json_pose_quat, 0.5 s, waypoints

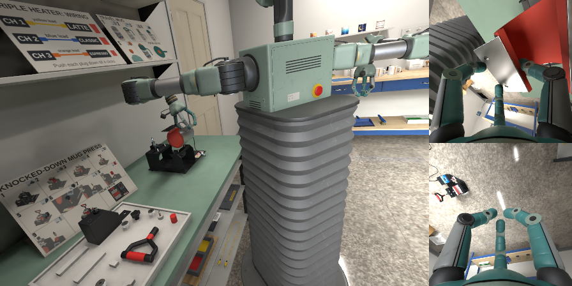R 105 -587 1096, 0 0 -100, 100 -6 0, 14, tips 0 -15 147, 13 8 146, -13 7 146. L 429 292 1068, -31 -30 -90, 65 62 -43, 59, tips 0 42 147, 29 -20 146, -29 -21 146. Base. Camera -588 534 1372, 87 -32 -38, -39 -91 -15
{"right": {"position": [0.105, -0.587, 1.096], "rotation": [0.001, -0.727, -0.686, 0.001], "gripper": 0.014, "thumb": [0.000, -0.015, 0.147], "index": [0.013, 0.008, 0.146], "middle": [-0.013, 0.007, 0.146]}, "left": {"position": [0.429, 0.292, 1.068], "rotation": [0.088, -0.384, -0.896, 0.204], "gripper": 0.059, "thumb": [0.000, 0.042, 0.147], "index": [0.029, -0.020, 0.146], "middle": [-0.029, -0.021, 0.146]}, "base": [0.000, 0.000, 0.000]}

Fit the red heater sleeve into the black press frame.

{"right": {"rotation": [0.001, -0.727, -0.686, 0.000], "index": [0.013, 0.008, 0.147], "middle": [-0.013, 0.008, 0.147]}, "left": {"position": [0.473, 0.342, 1.047], "rotation": [0.087, -0.384, -0.897, 0.199], "gripper": 0.044, "thumb": [0.000, 0.033, 0.145], "index": [0.027, -0.015, 0.145], "middle": [-0.026, -0.016, 0.145]}}
